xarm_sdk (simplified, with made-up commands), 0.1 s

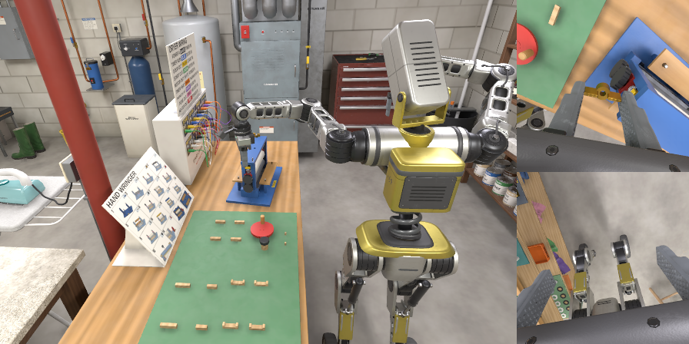R 395 -80 362, 0 0 -100, 0 -100 0, 110. L 216 564 229, 0 0 -100, 96 28 0, 39. Base. Camera -899 391 833, 86 9 -50, 8 -100 -4
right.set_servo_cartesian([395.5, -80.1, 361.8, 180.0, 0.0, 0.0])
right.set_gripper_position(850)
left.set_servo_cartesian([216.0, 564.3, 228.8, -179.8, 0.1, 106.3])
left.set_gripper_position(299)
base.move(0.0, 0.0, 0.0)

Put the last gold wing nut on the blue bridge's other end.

right.set_servo_cartesian([395.1, -80.1, 361.0, 180.0, 0.0, 0.0])
left.set_servo_cartesian([254.5, 545.0, 255.8, -179.8, 0.1, 109.8])
left.set_gripper_position(214)
base.move(0.0, -0.1, 0.0)
